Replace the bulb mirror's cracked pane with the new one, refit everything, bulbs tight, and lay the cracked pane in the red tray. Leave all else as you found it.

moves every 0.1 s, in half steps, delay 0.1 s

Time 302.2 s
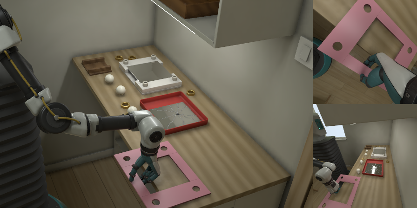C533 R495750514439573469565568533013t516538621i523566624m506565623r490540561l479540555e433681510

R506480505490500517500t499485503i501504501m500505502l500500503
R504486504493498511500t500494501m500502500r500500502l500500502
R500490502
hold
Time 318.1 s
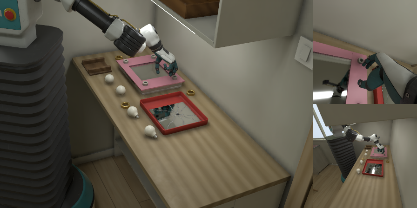C533 R528735679493600500600507498047t515516625i524578626m506578626r490540566l479539560e482660605

R598526461499534492500
R600528461499534492500t500497500i500503500m500503500
R598528461497532492500
R575522469497526492500i500501500
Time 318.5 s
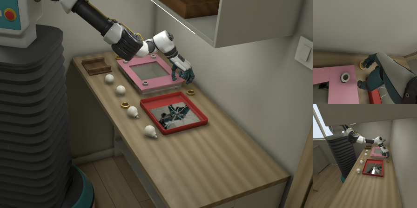C533 R548740672497600501597503476053t515513625i524581626m506581626r490540566l479539560e478669615

R537512485498514496500
R508502497
hold
hold
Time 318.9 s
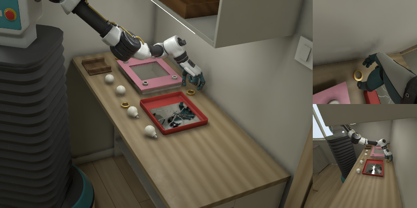C533 R556743669499600500594501467055t515512625i524582626m506582626r490540566l479539560e477672619

hold
hold
hold
R496496502
R496496502
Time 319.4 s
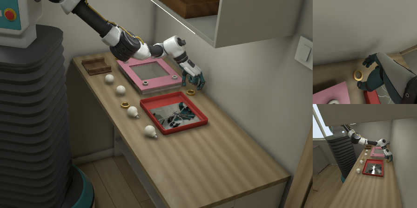C533 R556743669499600500595501467055t515512625i524582626m506582626r490540566l479539560e477672619

hold
hold
R498512500
R498530500
R496542502500500498500
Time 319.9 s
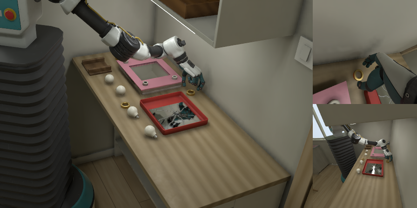C533 R556746669499600500595501467055t515512625i524582626m506582626r490540566l479539560e476674621

R498538502
R496526502
hold
hold
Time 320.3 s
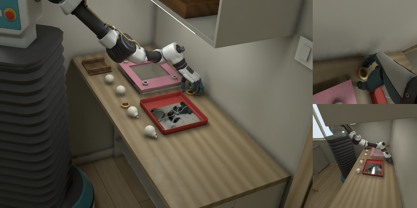C533 R556751669500600500595500467055t515512625i524582626m506582625r490540566l479539560e473677626

Rt500506500i500494500m500494500
Rt500512500i500488500m500488500
Rt500512500i500488500m500488500
Rt500511500m500489500
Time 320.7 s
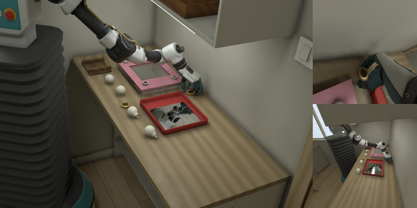C533 R555751669500600500595500467038t515519625i524572626m506572626r490540566l479539560e473677626

Rt500499500i500494500m500499500
Rt501506499i500497499m500497499l500500499
Rt501513497i499494498m500495497r500500497l500500498
Rt502520495i499493498m500492497l501500497
